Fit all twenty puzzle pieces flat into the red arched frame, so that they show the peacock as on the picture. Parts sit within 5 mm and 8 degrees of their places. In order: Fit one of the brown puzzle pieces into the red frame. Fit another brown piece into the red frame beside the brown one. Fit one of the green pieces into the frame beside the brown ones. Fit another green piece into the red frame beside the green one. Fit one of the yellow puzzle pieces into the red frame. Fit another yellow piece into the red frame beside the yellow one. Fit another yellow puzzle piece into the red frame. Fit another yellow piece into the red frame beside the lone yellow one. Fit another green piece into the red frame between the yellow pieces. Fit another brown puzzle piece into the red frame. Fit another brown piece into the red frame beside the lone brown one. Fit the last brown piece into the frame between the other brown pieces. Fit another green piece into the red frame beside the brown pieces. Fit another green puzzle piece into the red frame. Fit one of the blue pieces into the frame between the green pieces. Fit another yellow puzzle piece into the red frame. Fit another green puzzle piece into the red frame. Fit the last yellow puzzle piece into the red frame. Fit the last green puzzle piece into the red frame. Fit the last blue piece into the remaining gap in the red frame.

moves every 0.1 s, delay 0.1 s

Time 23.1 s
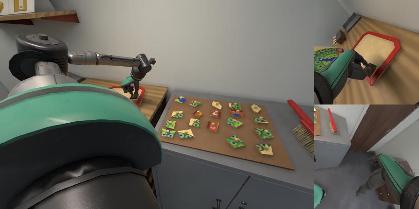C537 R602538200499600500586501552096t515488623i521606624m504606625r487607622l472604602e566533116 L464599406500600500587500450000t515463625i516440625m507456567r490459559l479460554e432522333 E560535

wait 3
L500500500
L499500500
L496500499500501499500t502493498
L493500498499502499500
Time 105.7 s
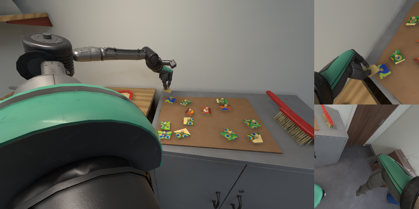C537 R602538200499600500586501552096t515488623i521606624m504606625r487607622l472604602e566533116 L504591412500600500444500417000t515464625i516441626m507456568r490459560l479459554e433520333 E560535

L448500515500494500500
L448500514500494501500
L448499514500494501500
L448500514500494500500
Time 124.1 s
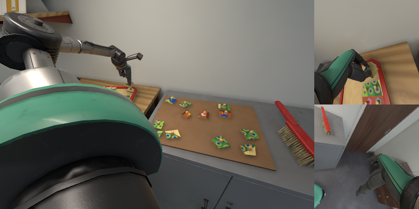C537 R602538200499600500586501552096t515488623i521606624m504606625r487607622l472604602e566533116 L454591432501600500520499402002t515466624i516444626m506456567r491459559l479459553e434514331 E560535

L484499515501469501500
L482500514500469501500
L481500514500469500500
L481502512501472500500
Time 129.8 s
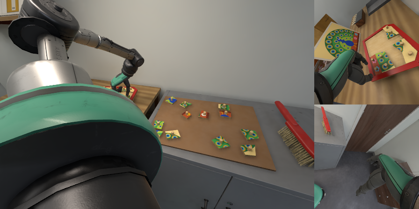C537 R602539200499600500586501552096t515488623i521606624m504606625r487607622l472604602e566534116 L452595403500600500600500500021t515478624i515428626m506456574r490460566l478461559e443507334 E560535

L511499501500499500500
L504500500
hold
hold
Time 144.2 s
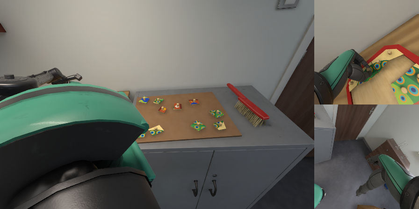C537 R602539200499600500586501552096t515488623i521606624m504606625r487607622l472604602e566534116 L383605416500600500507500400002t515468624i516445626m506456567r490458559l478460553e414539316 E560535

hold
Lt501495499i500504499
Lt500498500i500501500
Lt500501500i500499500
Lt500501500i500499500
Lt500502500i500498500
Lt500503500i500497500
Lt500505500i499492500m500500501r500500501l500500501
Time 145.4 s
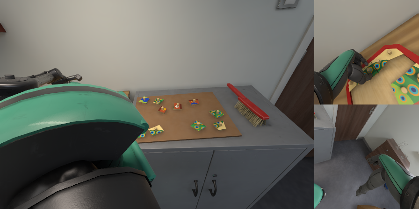C537 R602539200499600500586501552096t515488623i521606624m504606625r487607622l472604602e566534116 L383605416500600500507500400018t515476624i515429625m507456571r490460562l478460556e414539316 E560535

L500499500r500500502l500500502
L500498500i500503500r500500502
L500495500m500500501r500500502
L500490500r500500502l501501502
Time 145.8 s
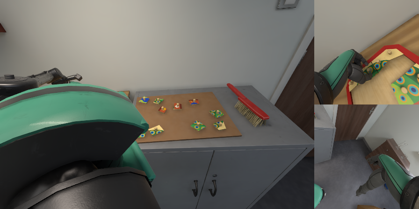C537 R602539200499600500586501552096t515488623i521606624m504606625r487607622l472604602e566534116 L383604416500600500507500400015t515474624i515432626m507457573r490460565l478460558e414539316 E560535

L502476500501501500500
L508465498501504500500l501501501
L525471495500514500500
L542484492499524500500
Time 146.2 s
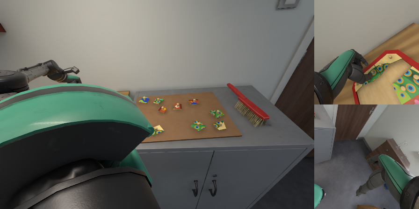C537 R602539200499600500586501552096t515488623i521606624m504606625r487607622l472604602e567534116 L388593415500600501497501400015t515474624i515432625m507457574r490460566l479461560e412533312 E560535

L551494491499530500500e495498489
L554499491500531499500
L555501490500531499500
L555501490500531499500
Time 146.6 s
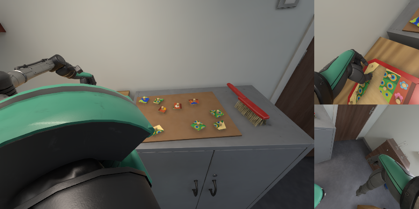C537 R602538200499600500586501552096t515488623i521606624m504606625r487607622l472604602e567533116 L411591411499600501454500411015t515474624i515432625m507457574r490460566l479461560e410533308 E560535

L555501490499532499500
L555500490499532499500
L556500491500531499500
L555500491500531499500
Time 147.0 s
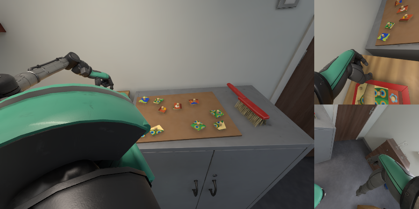C537 R602538200499600500586501552096t515488623i521606624m504606625r487607622l472604602e567533116 L434591407500600501419500442015t515474624i515432625m507457574r490460566l479461560e412536311 E560535

L555501490499532499500
L555500490499531499500
L555500490499531500500
L554500491500531500500
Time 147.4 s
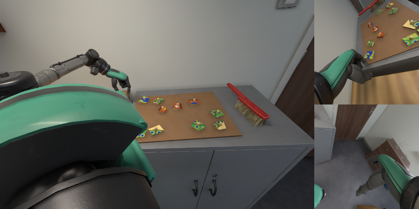C537 R602538200499600500586501552096t515488623i521606624m504606625r487607622l472604602e567533116 L458591402500600500401500485015t515474624i515432625m507457574r490460566l479461560e418538321 E560535

L554500491500531499500
L554500490499530499500
L554500490499530500500
L554500490500530500500
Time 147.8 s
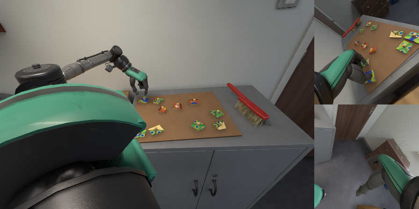C537 R602538200499600500586501552096t515488623i521606624m504606625r487607622l472604602e567533116 L482591398500600500405500532015t515474624i515432625m507457574r490460566l479461560e429538332 E560535

L554499491500530500500
L554499491500531500500
L554500490500531500500
L553501490500530500500
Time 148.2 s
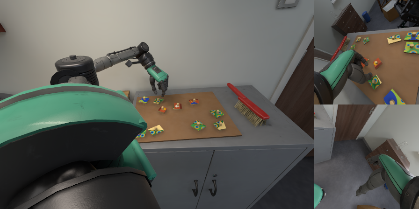C537 R602538200499600500586501552096t515488623i521606624m504606625r487607622l472604602e567533116 L506591394500600500430500571015t515474624i515432625m507457574r490460566l479461560e448537343 E560535

L549505491500528500500
L543510492500524500500
L526515495500514500500
L509516499500505500500
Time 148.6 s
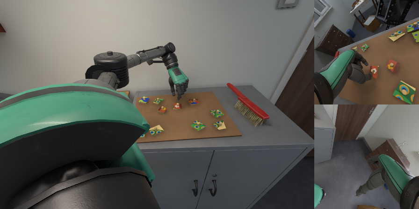C537 R602538200499600500586501552096t515488623i521606624m504606625r487607622l472604602e566533116 L523596391500600499458501591015t515474624i515432625m507457574r490460566l479461560e468539348 E560535

L499513501
L499508500
L499505500
L500503500
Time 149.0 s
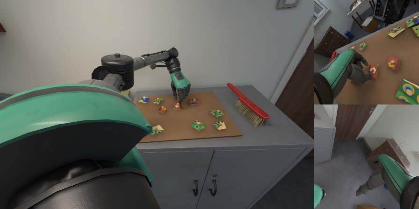C537 R602538200499600500586501552096t515488623i521606624m504606625r487607622l472604602e567533116 L523600391500600499459501591015t515474624i515432625m507457574r490460566l479461560e470540348 E560535

hold
L500500500
hold
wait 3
L500507500t500496500i500506500
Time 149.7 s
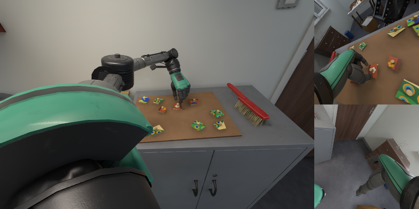C537 R602538200499600500586501552096t515488623i521606624m504606625r487607622l472604602e566533116 L523600391500600499458501591015t515474624i515432625m507457574r490460566l479461560e470540348 E560535

L500513500e504499500
L500514499t500496500i500506500e503501500
L501510500t500496500i501506500
L500506500t500496500i501506500
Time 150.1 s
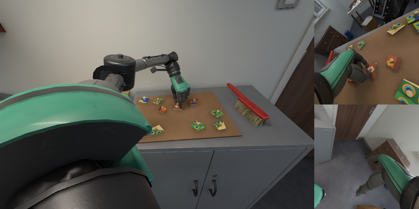C537 R602538200499600500586501552096t515488623i521606624m504606625r487607622l472604602e566534116 L523606391500600499458501591008t515470624i515438626m507457574r490460566l479461560e471541348 E560535

Lt500496500i501506500
L499501500t500496500i501506500
Lt500501500i500502499
Lt501496499i501506498m500500499r500500499l500500499
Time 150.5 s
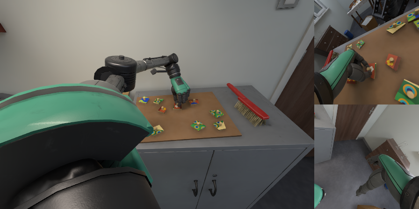C537 R602538200499600500586501552096t515488623i521606624m504606625r487607622l472604602e566533116 L524606391501600499458501591002t515467625i516443627m507457574r490460566l479461560e471542349 E560535

Lt501494498i501507497m500500497r500500497l500500497
hold
Lt500494498i501506498m500500497r500500497l501500497
L499499500m500500497r500500497
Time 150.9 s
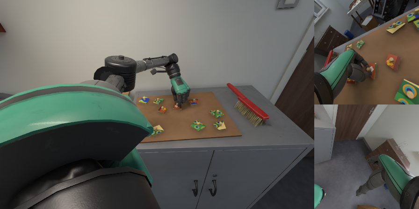C537 R602538200499600500586501552096t515488623i521606624m504606625r487607622l472604602e566533116 L523606391500600499458501591002t515467624i516444625m507457571r490460563l479461557e471542348 E560535

L500492500m500500497l500499498
L499483500500499500500
L494476500500493500500m500499498r500499498l500499498
L488473501500485500500
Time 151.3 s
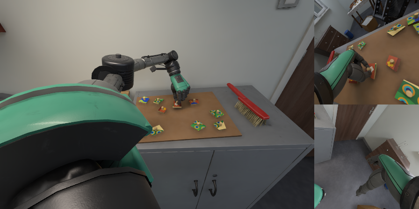C537 R602538200499600500586501552096t515488623i521606624m504606625r487607622l472604602e566533115 L522600391500600500454500589002t515467624i516444625m507456568r490460561l479460554e467539348 E560535

L481482501500477500500
L475493502500472500500m500500499r499499499
L473499503500470500500
L474500502500469500500
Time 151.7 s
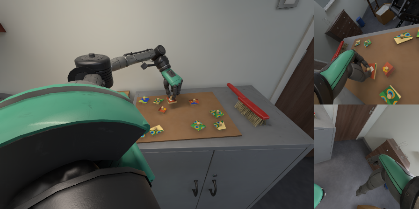C537 R602538200499600500586501552096t515488623i521606624m504606625r487607622l472604602e567533116 L513595392500600500424500565002t515467624i516444625m507456567r490459559l479459553e449538344 E560535

L474500502500469500500
L474500502500469500500
L474499502500469500500e462499475
L474499502500469500500e465500473
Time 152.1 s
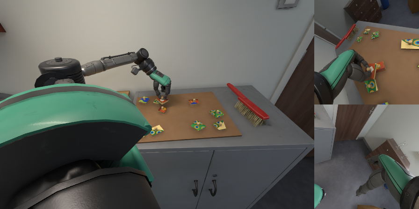C537 R602538200499600500586501552096t515488623i521606624m504606625r487607622l472604602e566533116 L501595393499600500403499522002t515467624i516444625m507456567r490459559l479459553e431537334 E560535

L474500502500469499500e469500474
L474500502500470500500
L474499502500470500500
L474500502500469500500
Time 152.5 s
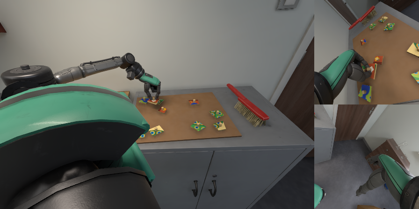C537 R603539200499600500586501552096t515488623i521606624m504606625r487607622l472604602e566534115 L490596394500600499403499476002t515467624i516444625m507456567r490459559l479459553e419536322 E560535

L474499503501469500500
L474499503501469500500
L474500502500469500500
L474499502500469500500
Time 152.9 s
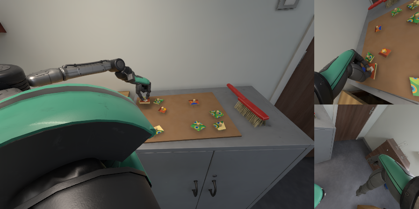C537 R603539200499600500586501552096t515488623i521606624m504606625r487607622l472604602e566534116 L478596395500600500424500435002t515467624i516444625m507456567r490459559l479459553e413529312 E560535

L474499503500469500500e495480485
L475499503500469500500e498483489
L475500502500469500500
L475499502500469500500
